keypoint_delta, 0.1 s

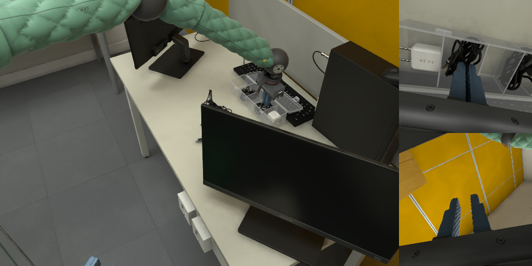R -138 406 166, 40 -3 92, -91 -11 39, 17. L 215 902 1026, -6 99 10, -48 -12 87, 3. Camera 951, -4 72 69, 100 5 0

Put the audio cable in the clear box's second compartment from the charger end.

R500500500 L501506499495499507499501499
